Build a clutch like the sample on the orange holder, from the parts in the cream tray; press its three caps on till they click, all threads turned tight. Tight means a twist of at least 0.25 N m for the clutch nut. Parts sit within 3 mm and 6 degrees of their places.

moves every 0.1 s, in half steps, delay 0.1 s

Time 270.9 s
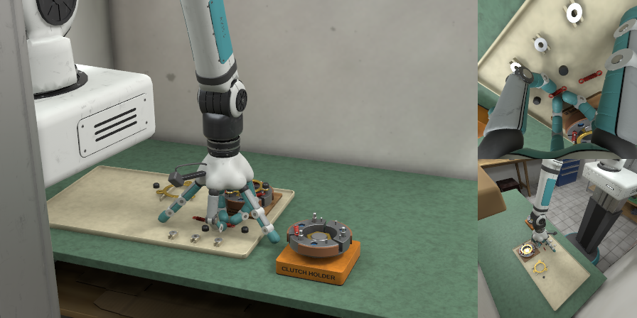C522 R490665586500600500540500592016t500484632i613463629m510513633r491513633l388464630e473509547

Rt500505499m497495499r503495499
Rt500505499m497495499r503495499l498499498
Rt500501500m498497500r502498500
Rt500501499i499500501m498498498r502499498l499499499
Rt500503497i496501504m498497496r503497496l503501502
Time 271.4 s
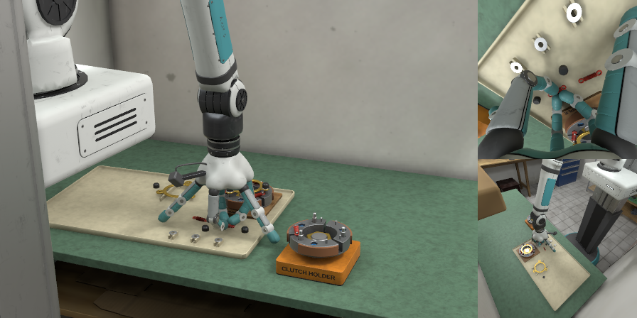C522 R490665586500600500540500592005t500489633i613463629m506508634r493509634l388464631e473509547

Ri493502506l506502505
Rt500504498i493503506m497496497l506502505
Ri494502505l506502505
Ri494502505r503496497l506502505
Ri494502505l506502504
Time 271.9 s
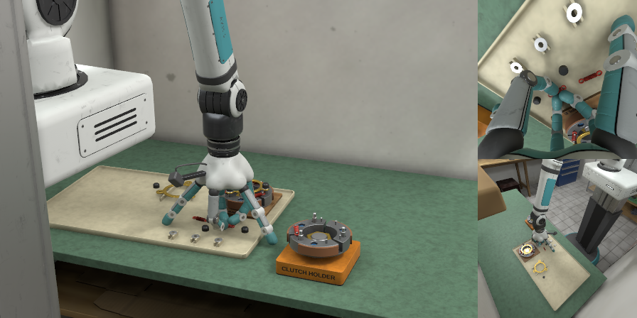C522 R490665586500600500540500592005t500490633i606466635m507508634r493509633l394466635e473509547

R500494498i496501503l505501503
R502486498
R505474495500498500500t500504497i499500501l504501502
R508460489500496500500l504502503
R516450481500490500500
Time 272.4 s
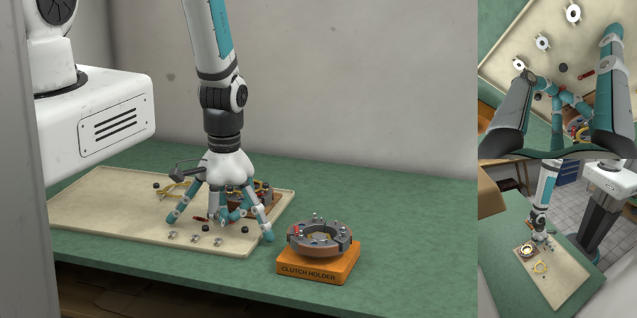C522 R490662586500600500539500592005t500490633i600467640m506508634r493509634l402468640e473507546

R528442471500484500500l504501502
R543438456500476500500l501500500
R556438442500466500500
R566444435498460500500l501500500
R571452430498458500500
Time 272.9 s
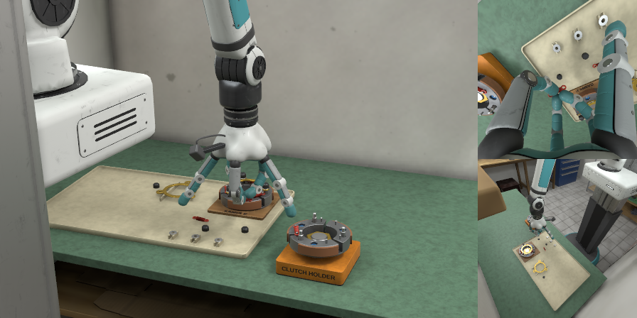C522 R500647576500600501520499598005t500490633i602467639m506508634r493509634l406469643e477492537

R573462427500456500500
R574470425500456500500
R574480423498454500500
R576490423498454500500
R573504429500456498500
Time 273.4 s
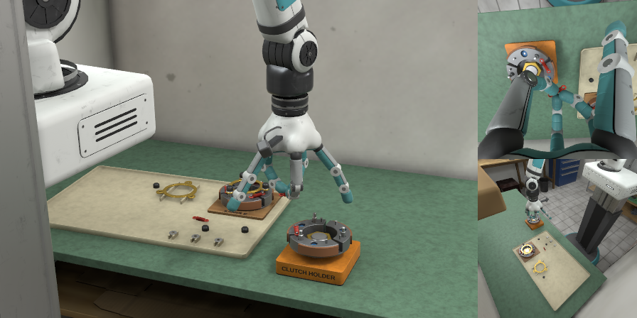C522 R520637556499600500478500598005t500490633i602467639m506508634r493509634l407470643e488484522

R561522439500462498500
R543534456500472500500
R523540474498484500500
R511532488498494498500
R501518494
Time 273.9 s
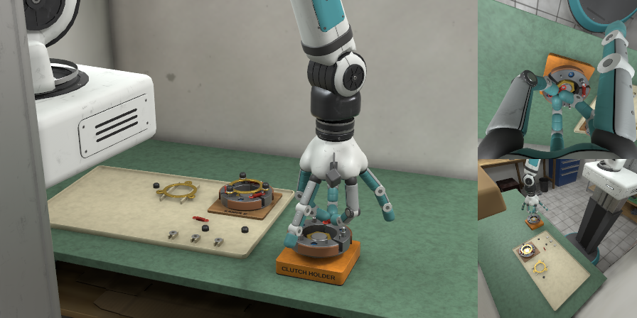C522 R535644542499600500450499586005t500490633i602467639m506508634r493509634l407470643e499490515

R500506498
hold
R498500500
hold
hold
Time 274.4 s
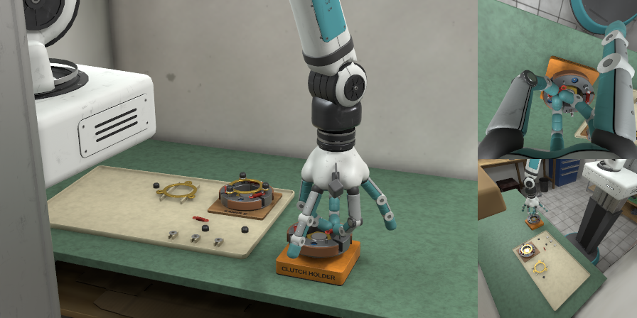C522 R535647542500600500449500586005t500490633i602467639m506508634r493509634l407470643e500492516

hold
hold
hold
R498498500
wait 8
R498506498
R498514498
R498514498
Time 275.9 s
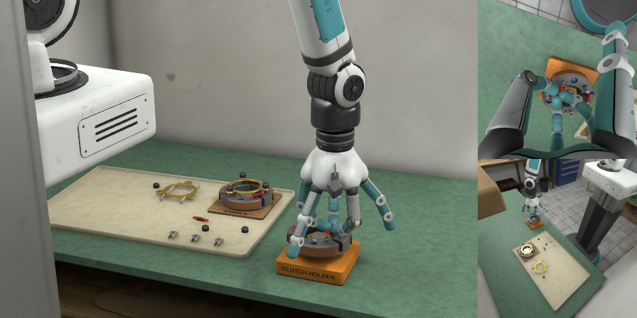C522 R535647542500600500449500586005t500490633i602467639m506508634r493509634l407470643e500492516

R498508498
R498508498
R498508498
hold
hold
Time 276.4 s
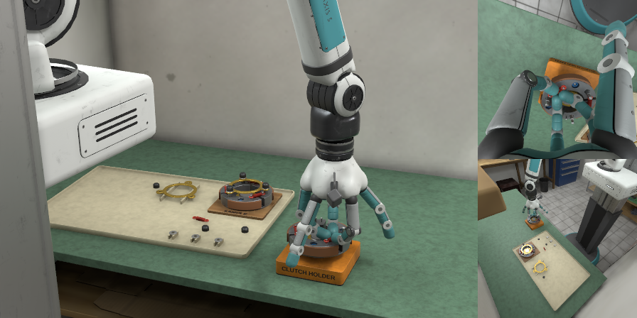C522 R535651542500600500449500586005t500490633i602467639m506508634r493509634l407470643e501495517

Rt500503498m497498497r503497497
Rt500501499m499499499r501499499
Rt500499500m501500500r500501500
Rm501501500
Rt500499500r499501500
Rt500498500m501501500r499501500
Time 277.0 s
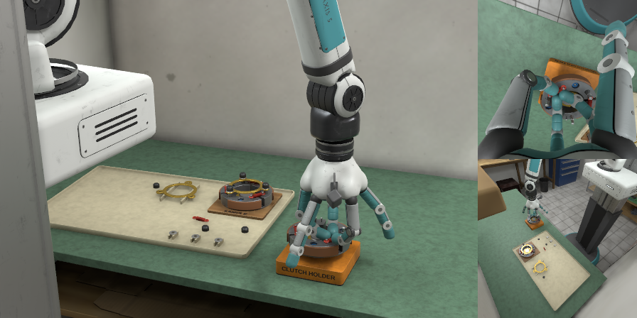C522 R535651542500600500449500586007t500489632i602467639m507509634r493509634l407470643e501495517

Rt500496500m502503500r498503500
Rt500494500i504499497m503505499r497504499l493498496
Rt500496500i507498495m502504499r498503499l487496492
Rl485495490
Ri504499496l487496491
